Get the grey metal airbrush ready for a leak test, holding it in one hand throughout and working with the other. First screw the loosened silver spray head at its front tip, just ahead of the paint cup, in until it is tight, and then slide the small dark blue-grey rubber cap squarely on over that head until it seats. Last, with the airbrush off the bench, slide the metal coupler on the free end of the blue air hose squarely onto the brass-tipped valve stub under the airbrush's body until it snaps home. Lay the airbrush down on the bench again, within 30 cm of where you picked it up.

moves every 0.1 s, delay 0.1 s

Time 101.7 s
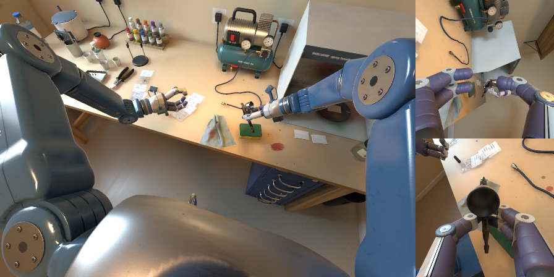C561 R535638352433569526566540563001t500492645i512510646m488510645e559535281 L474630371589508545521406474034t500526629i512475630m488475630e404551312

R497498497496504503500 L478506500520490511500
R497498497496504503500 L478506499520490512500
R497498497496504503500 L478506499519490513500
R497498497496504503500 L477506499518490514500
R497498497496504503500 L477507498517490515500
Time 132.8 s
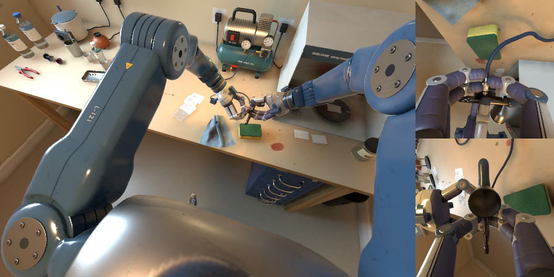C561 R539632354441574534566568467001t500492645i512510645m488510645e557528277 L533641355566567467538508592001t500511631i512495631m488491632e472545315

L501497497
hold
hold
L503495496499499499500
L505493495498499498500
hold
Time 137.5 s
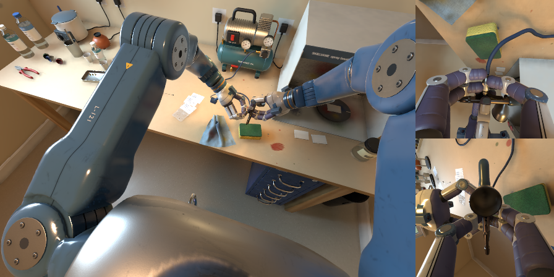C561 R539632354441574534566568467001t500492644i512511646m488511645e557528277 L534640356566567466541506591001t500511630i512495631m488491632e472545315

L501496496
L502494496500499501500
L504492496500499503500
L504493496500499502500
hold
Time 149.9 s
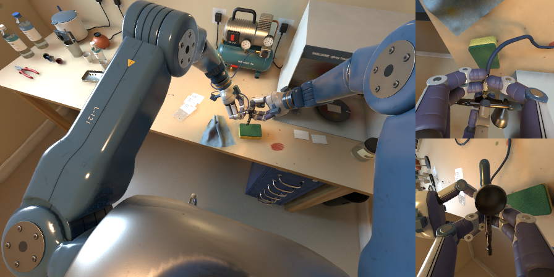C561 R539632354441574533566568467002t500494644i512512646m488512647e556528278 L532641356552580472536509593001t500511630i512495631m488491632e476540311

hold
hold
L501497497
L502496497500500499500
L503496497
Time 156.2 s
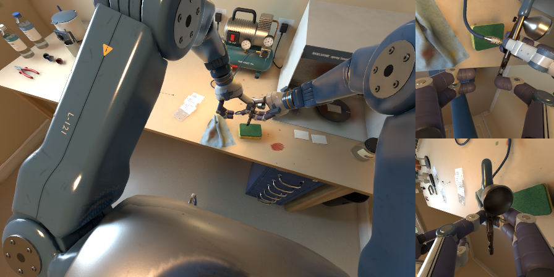C561 R539632354441574533566567467000t500496642i512514647m488514648e556528278 L527628345537590478587458475026t500523629i512479630m488479630e483522295

L522514497505509498500
L515513498
hold
L500500497
hold
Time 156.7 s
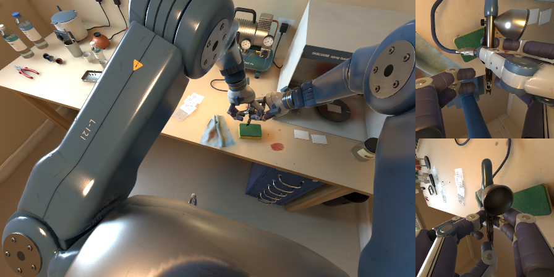C561 R539633354441574533566567467000t500496642i512514647m488514648e556528277 L535633345536591480583458462026t500523629i512479630m488479630e488526295

hold
hold
L504501495498499497500
L507502494495497494500
L505501494
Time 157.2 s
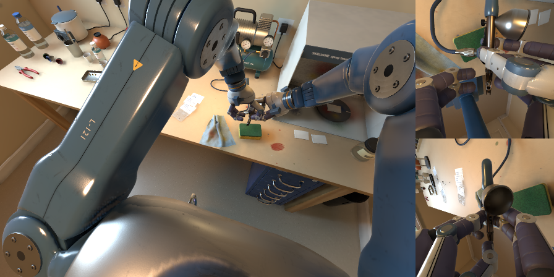C561 R539632354441574533566568467000t500496642i512514647m488514648e556528278 L535634345538590479582456464026t500523629i512479630m488479630e488527296

Rt500527481i500469483m500469482 L502499496
hold
hold
hold
L500499497500500499500
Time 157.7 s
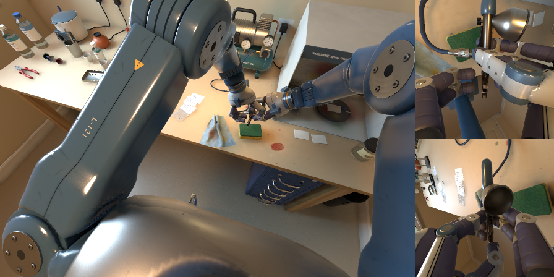C561 R539632354441574533566568467000t500496642i512514647m488514648e556528278 L537634344542588477582453467026t500523629i512479630m488479630e487528297

Lt500495500i500505500m500504500
hold
Li500505500m500504500
Lt500497500i500505500m500504500
Lt500497500i500505500m500504500
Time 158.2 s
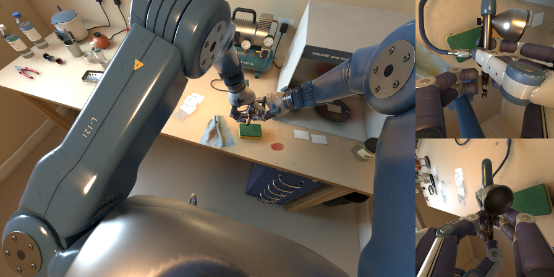C561 R539632354441574533566568467000t500496642i512514647m488514648e556528278 L537634344542588477581452467017t500518629i512484630m488483630e487528297

Li500505500m500504500
Lt500497500i500505500m500504500
Lt500496500i500505500m500504500
Lt500496500i500500499m500504500
Lt500499500i500499499m500505500
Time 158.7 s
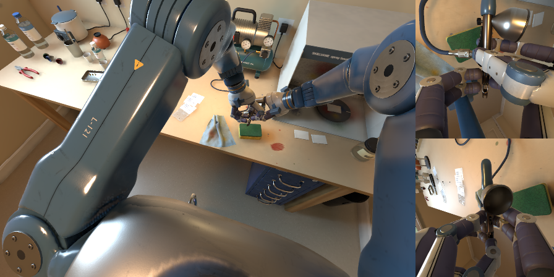C561 R539632354441574533566567467000t500496642i512514647m488514648e556528278 L537634344542588477581452467007t500514630i512489631m488489630e487528297

Lt500502500
Lt500497498i500504499m500502499
Lt500490494i500509496m500505496
Lt500484490i500513494m500510493
Rt500527482 Lt500485490i500512493m500511493
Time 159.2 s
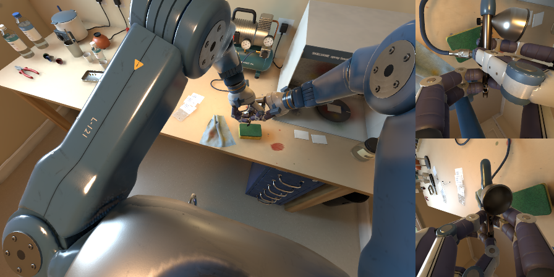C561 R539632354441574533566567467000t500496642i512514648m488514648e556528278 L537634344542588477581452467005t500512629i512490630m488491630e487528297

Lt500485490i500513493m500512493
Li500514493
Lm500513492
Li500514492
Rt500514493i500483493m500483493
Rt500499500i500499500m500499500
Rt500498500i500502500m500502500
Rt500496500i500504500m500504500
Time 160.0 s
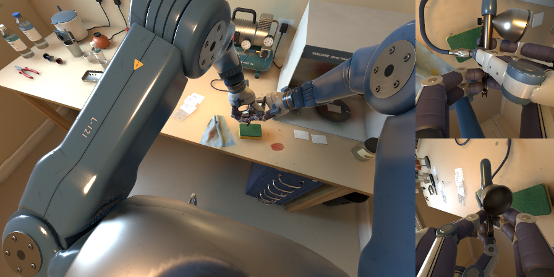C561 R539632354441574533566568467003t500495642i512516648m488516648e556528278 L537634344542588477581452467004t500512629i512490631m488491630e487528297

Rt500488502i500509499m500508499
Rt500473503i500518498m500518498
Ri500514498m500514498
Rt500485501i500507499m500508499
Rm500501500
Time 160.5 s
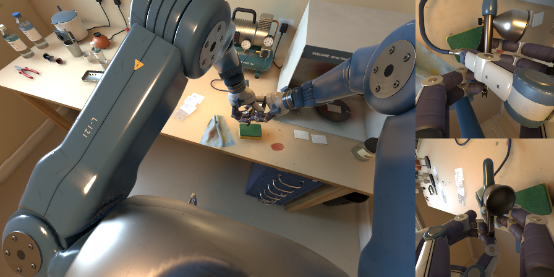C561 R539632354441574533566568467043t500471645i512531646m488531647e556528278 L537635344542588477581452467004t500512630i512490631m488491630e487528297

hold
R499498497
hold
R501497496
R503495495
R507492493
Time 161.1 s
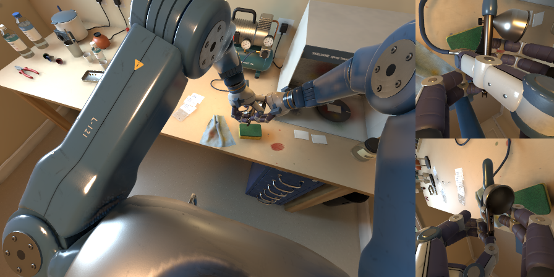C561 R540632354441574533566568467045t500469645i512531646m488531647e557527277 L537635344542588477581452467004t500512630i512490631m488491630e487528297

R512488490
R517485487 L487497502
R520483486 L466495513
R520484486 L459497520503507500500
R517485488 L469503520508517500500
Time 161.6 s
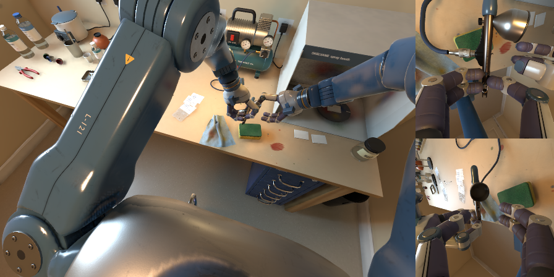C561 R548626350441573534566568468045t500469645i512531646m488531647e563522273 L530634348543588477581452467004t500512630i512490631m488491630e481527301

R514488490 L480508519512523500500
R511491492 L485511521513525501500
R506494495 L484514524513525501500
R501497497 L481514525513525501500
L479514526513525502500
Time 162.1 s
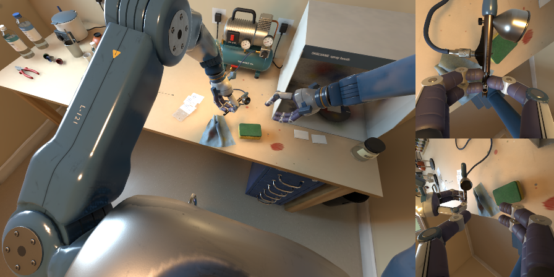C561 R555620346441573534566568468045t500469645i512531646m488531647e570518268 L518639361533592479560462429004t500512630i512491631m488491630e474533309

L479514526513525503500
L479514525512525504500
L478515525512525505500
L475516524511525506500
L473517521510526507500
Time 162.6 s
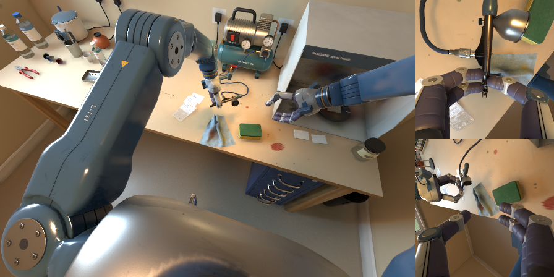C561 R555620345441574533566568467045t500469645i512531646m488531647e570518267 L504649378517598488515486402004t500512630i512491631m488491630e470548317

L476522516507522507500
L480529510505516506500
L486530502503509503500
L492527494
L496519489499500501500
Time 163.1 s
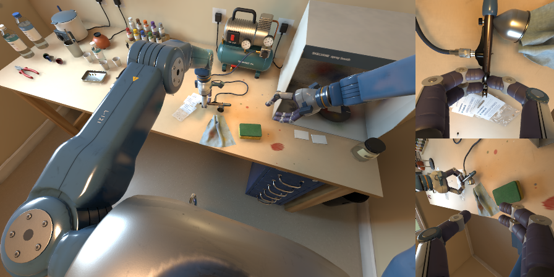C561 R555620345441574533566568467045t500469645i512531646m488531647e571518267 L495663388505600495485496401004t500512630i512491631m488491630e468563320

L497509487t500485490i500514490
hold
L496503486499500500500
hold
L495504484
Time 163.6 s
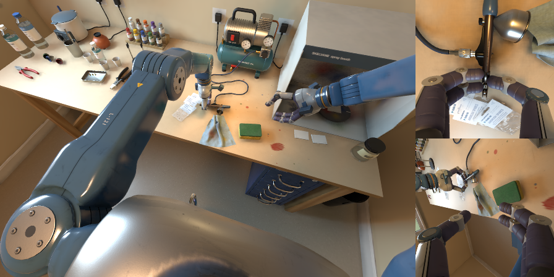C561 R555620345441574533566568467045t500469645i512531646m488531647e571518267 L495665389505600497485498401004t500512630i512491630m488491630e469564321

hold
hold
hold
L495507483
L494509483
L494509484
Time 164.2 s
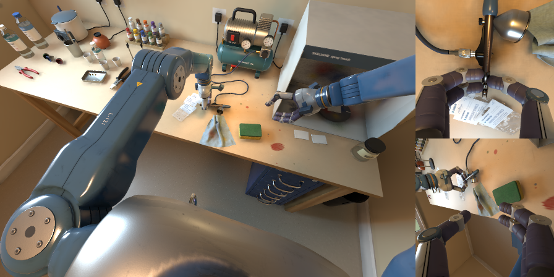C561 R555620345441574533566568467045t500469645i512531646m488531647e571518267 L495666389505600497485498401004t500512630i512491630m488491630e469565321

L495508485
L495508484
L495508483
L495504484
R499500498
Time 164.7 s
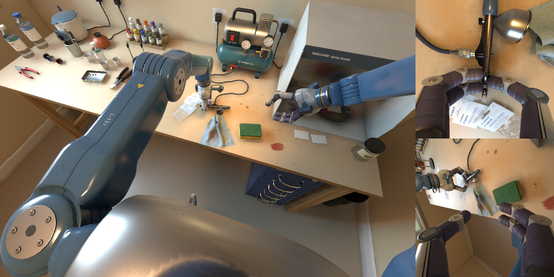C561 R555620345441574533566568467045t500469645i512531646m488531647e571518267 L495667389506600497485498401004t500512629i512491630m488491631e469566321

hold
hold
hold
hold
Lt500491495i500509495m500508496
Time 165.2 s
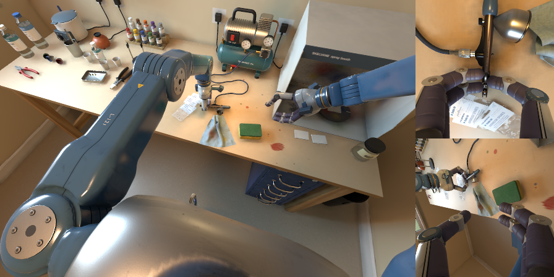C561 R555620345441574533566568467045t500469645i512531646m488531647e571518267 L495667389506600497485498401004t500512630i512491630m488491630e469566321

L494506483t500498499i500502499m500502499
Lt500502500i500498500m500498500
Lt500504500i500496500m500496500
L495505483t500508500i500492500m500491500
Lt500515500i500485500m500485500
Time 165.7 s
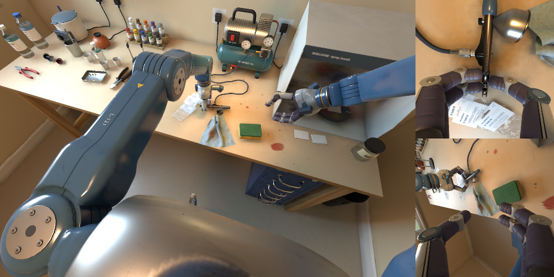C561 R555620345441574533566568467045t500469645i512531646m488531647e571518267 L495667389506600497485498401009t500515630i512488631m488489631e469566321

Lt500511500i500488500
Lt500506500m500492500
hold
hold
hold
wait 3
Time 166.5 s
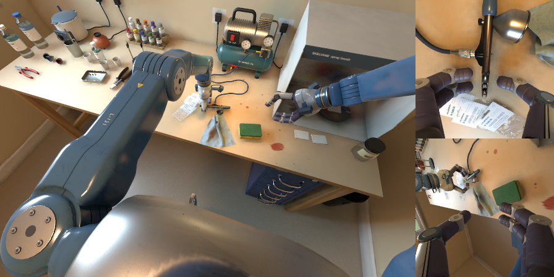C561 R555620345441574533566568467045t500469645i512531646m488531647e571518267 L495667389506600497485498401034t500526630i512475631m488475631e469565321

L494504483
hold
L495501484
L495496485
L495488486
L496477486
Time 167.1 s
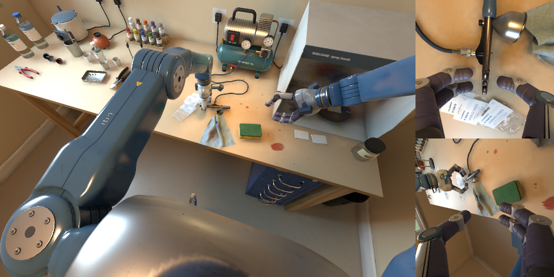C561 R555620345441574533566568467045t500469645i512531646m488531647e571518267 L495664389506600497485498401034t500526630i512475631m488475631e468562320

L496468486498500501500
L496466486
L496470487
L496478488
L496488489
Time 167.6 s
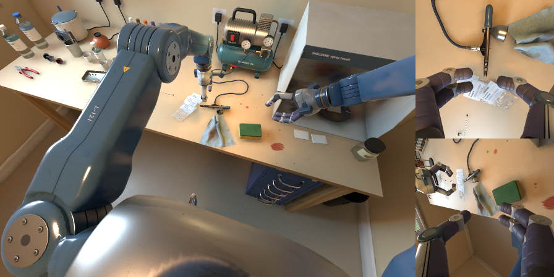C561 R555620345441574533566568467045t500469645i512531646m488531647e571518267 L495644390506600498485499401034t500526630i512475631m488475631e468547318

L496498489
L496503489498500500500
L497504489
hold
hold
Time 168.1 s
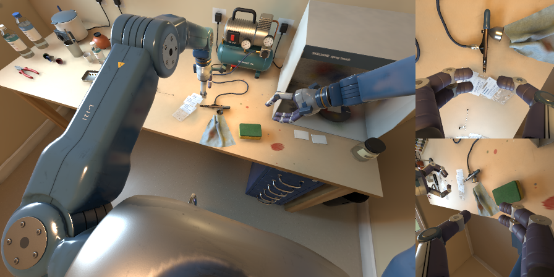C561 R555620345441574533566568467045t500469645i512531646m488531647e571518267 L495642389506600497485498401034t500526630i512475631m488475631e467546317

hold
hold
hold
hold
hold
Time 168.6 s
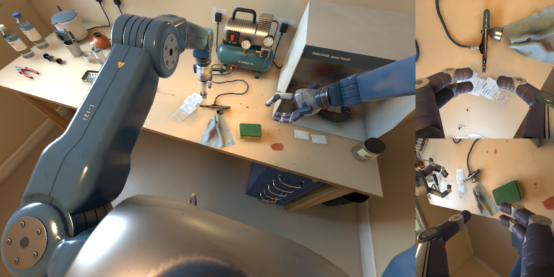C561 R555620345441574533566568467045t500469645i512531646m488531647e571518267 L495642389506600497485498401034t500526630i512475631m488475631e467546317

hold
hold
hold
hold
hold
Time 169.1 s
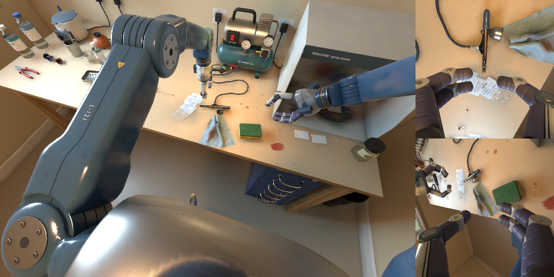C561 R555620345441574533566568467045t500469645i512531646m488531647e571518267 L495642389506600497485498401034t500526630i512475631m488475631e467546317

done
